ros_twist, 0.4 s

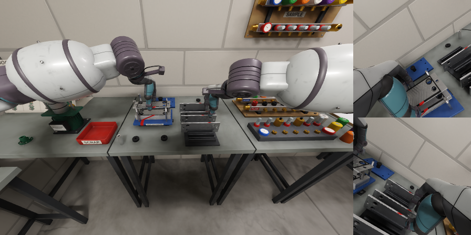R 734 -171 918, 17 0 -99, 99 0 17, 26, tips 21 35 153, 30 81 154, 6 81 154. L 774 111 938, 0 0 -100, -100 2 0, 53, tips 21 -20 153, 30 -94 155, 6 -94 155. Base. Head -1 37. Camera 268 -2 1231, 79 -2 -61, -2 -100 0

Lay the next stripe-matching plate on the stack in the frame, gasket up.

right_twist: {linear: {x: 0.001, y: 0.000, z: -0.008}, angular: {x: 0.00, y: 0.00, z: 0.00}}
right_gripper: {position: 0.022}
right_thumb: {thumb_x: 0.000, thumb_y: 0.007, thumb_z: 0.000}
right_index: {index_x: -0.002, index_y: -0.006, index_z: 0.000}
right_middle: {middle_x: 0.000, middle_y: -0.007, middle_z: 0.000}
left_twist: {linear: {x: -0.001, y: -0.001, z: -0.005}, angular: {x: 0.00, y: 0.00, z: 0.00}}
left_gripper: {position: 0.038}
left_thumb: {thumb_x: 0.000, thumb_y: -0.004, thumb_z: 0.000}
left_index: {index_x: 0.000, index_y: 0.000, index_z: 0.000}
left_middle: {middle_x: 0.000, middle_y: 0.000, middle_z: 0.000}
cmd_vel: {linear: {x: 0.000, y: 0.000}, angular: {z: 0.000}}
head: {pan: 0.00, tilt: 0.00}
